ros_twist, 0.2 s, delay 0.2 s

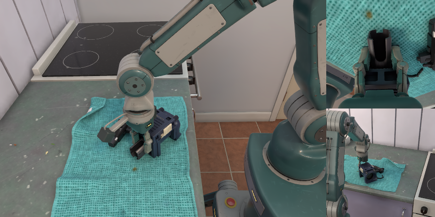R 443 54 44, 2 3 -100, 79 -62 0, 29. Camera 358 453 507, 5 -76 -65, -100 -5 -3

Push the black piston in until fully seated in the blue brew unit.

twist: {linear: {x: 0.024, y: 0.029, z: -0.006}, angular: {x: 0.48, y: -0.34, z: 0.00}}
gripper: {position: 0.000}
